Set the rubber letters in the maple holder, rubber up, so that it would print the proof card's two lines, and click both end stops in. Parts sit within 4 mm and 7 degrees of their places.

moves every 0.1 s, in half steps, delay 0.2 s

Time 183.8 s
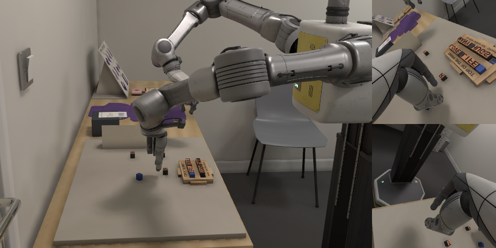C519 R503609620500600500578500438009t516533634i517569636m507548580r489544571e528515687 L478631542501600499521499402009t516468635i516431636m507453580r489457571e530542456

L462502505501428502500e518590476
L457508500501422502500e518620484
L461510499501432504500e510594500
L473512500501452504500
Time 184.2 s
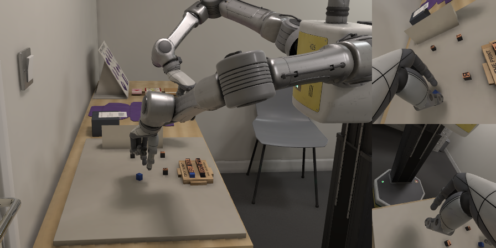C519 R503610620500600500578500438009t516533634i517569636m507548580r489544571e528515688 L471631542502600500562499421009t516468635i516431636m507453580r489457571e533552453

L487512501499474504500
hold
hold
hold
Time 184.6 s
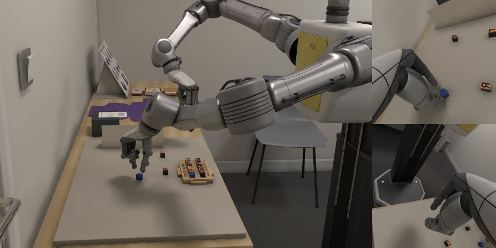C519 R503610620500600500578500438009t516533634i517569636m507548580r489544571e528515687 L467633542500600500578500437009t516468635i516431636m507453580r489457571e533561454

L504506501t500502500i500498500
L505514503
L505524503
L504528501
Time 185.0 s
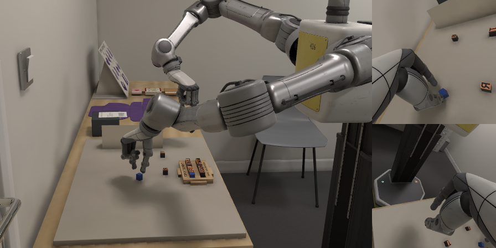C519 R503609620500600500578500438009t516533634i517569636m507548580r489544571e528515687 L467635543500600500578500437011t515469635i517430636m507453580r489457571e534562454

L502522499
hold
hold
hold
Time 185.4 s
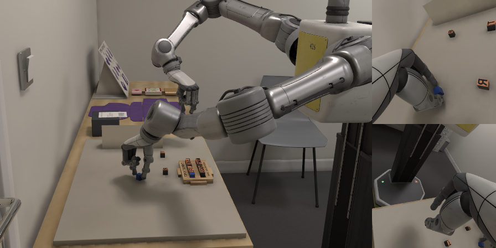C519 R503609620500600500578500438009t516533634i517569636m507548580r489544571e528515687 L467639543500600499578500437012t515469635i517430636m507453580r489457571e534565455

Lt501495500i500504500
Lt501493500i500505500
Li500506500
Lt501494500i501506500
Lt500497499i500503499
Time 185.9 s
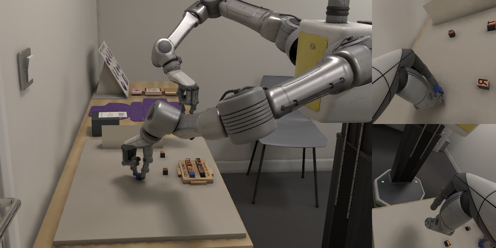C519 R503609620500600500578500438009t516533634i517569636m507548580r489544571e528515687 L467639543500600500578500437004t516464635i517434636m507453580r489457571e534565455

Lt501495498i501505498m500500498r500499498
L504490499m500500497r500500497
L504476499t501493499i501506499m500500496r500500497
L519458499500492500500m500500497r500500497
L542446498500482500500
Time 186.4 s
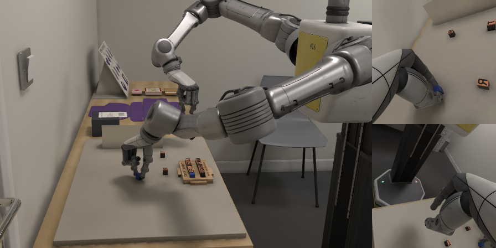C519 R503610620500600500578500438009t516533634i517569636m507548580r489544571e528515687 L467637543500600500578500437003t516463634i517435636m507453577r489457569e534564454

L575454498500468500500
L601474498500454500500i501507498m500500498r500499499e524528479
L620492497500446500500
L626496498500442500500
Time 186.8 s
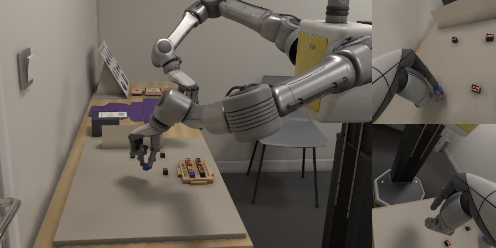C519 R503610620500600500578500438009t516533634i517569636m507548580r489544571e528515687 L478629543500600500587500451003t516463635i517435636m507453575r489456567e538566449

L628500499500442498500
L624500500499444498500e500564533
L607502500499452498500e496558540
L579506499498464500500e497548538
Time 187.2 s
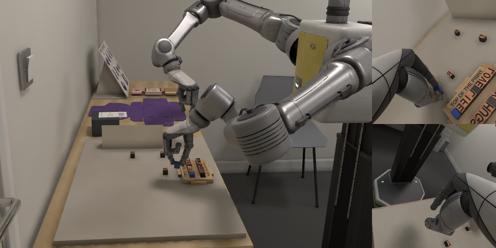C519 R503609620500600500578500438009t516533634i517569636m507548580r489544571e528515687 L506628542500600501600501494003t516463635i517435636m507453574r489455566e542579451

L548510499496478499500
L523514499
L506512500499498498500
L502506499
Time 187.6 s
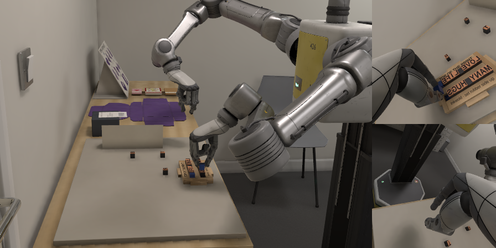C519 R503609620500600500578500438009t516533634i517569636m507548580r489544571e528515687 L517630542499600500599501512003t516463635i517435636m507453574r489455566e541586457

hold
hold
hold
L502508500
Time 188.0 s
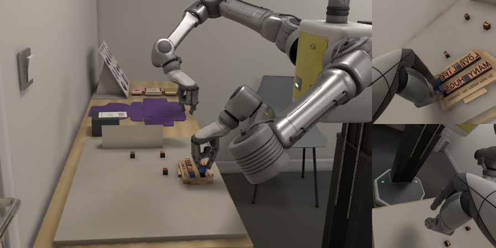C519 R503609620500600500578500438009t516533634i517569636m507548580r489544571e528515687 L517631542500600500599500512003t516463635i517435636m507453574r489455566e542587457

L500516498
L500518498
L502512500
L503506503
